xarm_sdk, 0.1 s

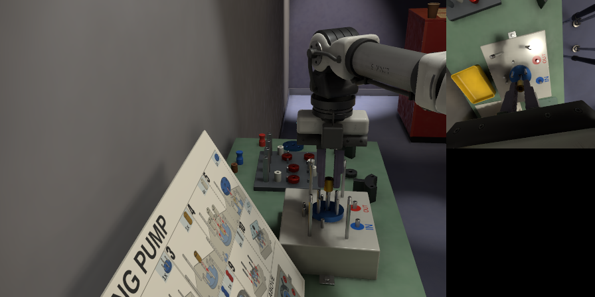R 607 14 982, 0 1 -100, -100 0 0, 15. Base. Camera 645 715 1348, 19 -90 -40, -98 -18 -5
arm.set_servo_cartesian([607.4, 14.0, 981.9, 179.7, 0.4, -90.1])
arm.set_gripper_position(113)
base.move(0.0, 0.0, 0.0)

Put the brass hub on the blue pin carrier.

arm.set_servo_cartesian([607.2, 13.3, 978.5, 179.7, 0.1, -90.1])
arm.set_gripper_position(0)
base.move(-0.2, 0.0, 0.0)
